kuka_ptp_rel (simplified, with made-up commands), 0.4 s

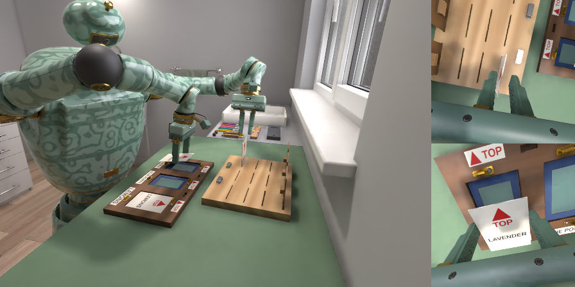R joints 128 -13 -106 90 141 -86 101, 396 123 55, -10 -4 -99, 32 -95 1, 75. L joints 103 61 -68 103 136 -108 5, 560 273 140, 11 -33 -94, -95 -30 0, 20. Torso joints 143. Base. Camera 926 -443 377, -53 78 -34, 82 57 2

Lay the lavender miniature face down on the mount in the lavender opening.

R: PTP_REL {A1 -4.17, A2 -1.70, A3 -1.56, A4 -6.32, A5 -1.05, A6 -0.90, A7 -4.10}
R: GRIP(72.0)
L: PTP_REL {A1 -4.58, A2 0.45, A3 0.23, A4 0.92, A5 -4.75, A6 4.38, A7 -2.96}
L: GRIP(16.1)
